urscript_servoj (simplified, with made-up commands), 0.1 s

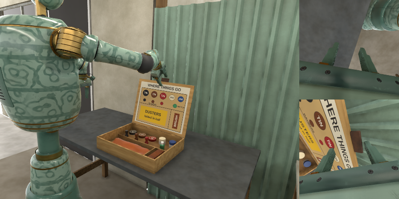R joints 75 25 -68 68 66 -74 -32, 693 -184 420, 67 5 -74, 74 7 67, 73. L joints 89 46 -113 130 97 -85 28, 305 176 296, 0 0 -100, -100 -10 0, 50. Torso joints 540. Base. Camera -371 -969 599, 74 63 -23, 65 -76 4
right: servoj([1.3031, 0.4417, -1.1954, 1.1801, 1.1596, -1.2910, -0.5504])
right: rq_move(87)
left: servoj([1.5507, 0.7959, -1.9797, 2.2649, 1.6896, -1.4921, 0.4836])
left: rq_move(139)
set_torso([0.540])
set_base([0.000, 0.000, 0.0000])

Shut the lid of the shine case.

right: servoj([1.2955, 0.4060, -1.1987, 1.1012, 1.1377, -1.2351, -0.5962])
